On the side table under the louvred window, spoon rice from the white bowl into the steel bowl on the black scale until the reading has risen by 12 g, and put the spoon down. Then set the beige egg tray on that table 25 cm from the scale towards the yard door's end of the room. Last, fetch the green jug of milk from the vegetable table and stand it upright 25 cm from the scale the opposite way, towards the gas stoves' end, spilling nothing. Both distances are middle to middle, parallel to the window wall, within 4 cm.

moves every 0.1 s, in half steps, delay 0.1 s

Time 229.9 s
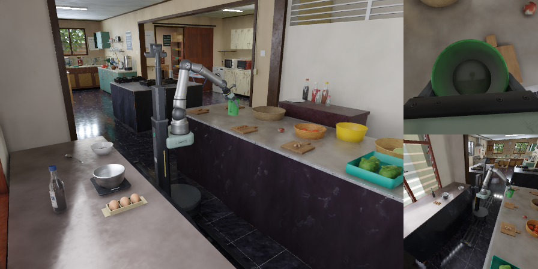C518 R574619827550583526546500411094e469530784

B500499471
B500499467
B500499463
B500498460
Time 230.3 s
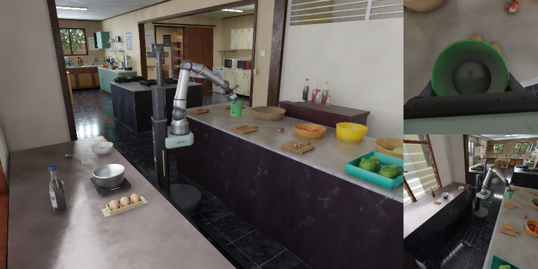C518 R579619815552583521538500407094e471530781

B501498457
B501498453
B500497450
B501496447
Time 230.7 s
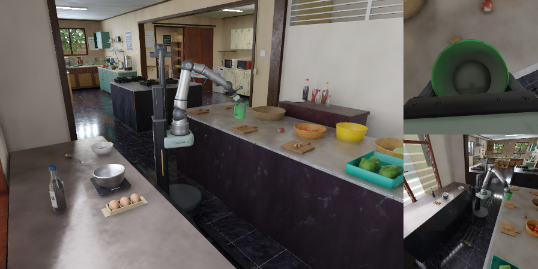C518 R586619796554583514525500403094e473530777

B502496444
B503495441
B503494439
B503494436
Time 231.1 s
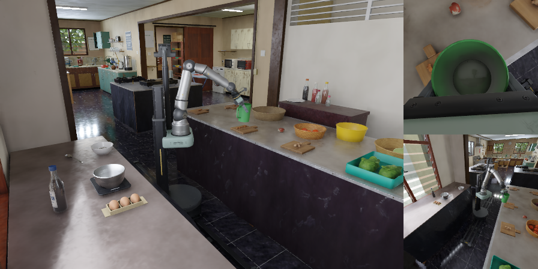C518 R591619770556583505508500400094e477530770

B504494433
B505493431
B506492429
B507492427
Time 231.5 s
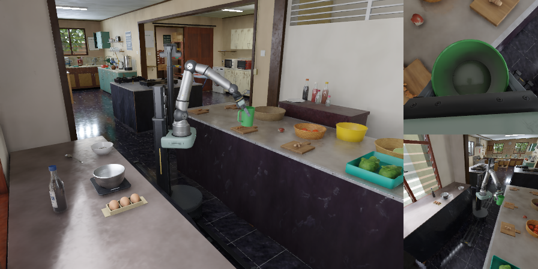C518 R592619738555583493488500401094e480530761

B508492425
B509492423
B510492421
B511492420
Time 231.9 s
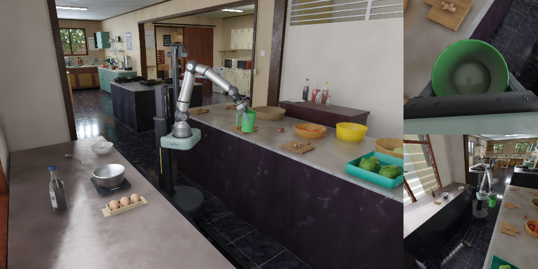C518 R587619701552583481465500406094e484530750

B513492418
B514493417
B515494416
B515494416
